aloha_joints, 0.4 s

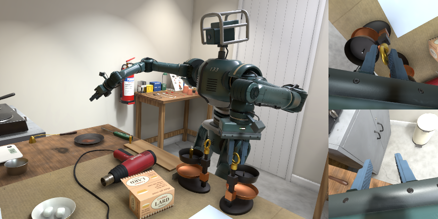R joints 98 46 -109 81 -131 76 93, 635 -411 1071, 49 -56 -67, -75 -66 1, 45. L joints 80 76 -68 71 -96 101 55, 435 576 1077, 0 0 -100, 88 -48 0, 25. Torso joints 468. Base. Camera 947 1052 1394, -46 -85 -25, -88 47 5
[1.388, 1.321, -1.185, 1.234, -1.683, 1.757, 0.961, 0.23, 1.718, 0.804, -1.911, 1.417, -2.295, 1.329, 1.632, 0.41, 0.468, 0.000, 0.000, 0.000]

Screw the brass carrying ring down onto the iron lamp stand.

[1.380, 1.319, -1.176, 1.232, -1.688, 1.763, 0.203, 0.00, 1.718, 0.803, -1.911, 1.418, -2.295, 1.330, 1.632, 0.41, 0.468, 0.000, 0.000, 0.000]
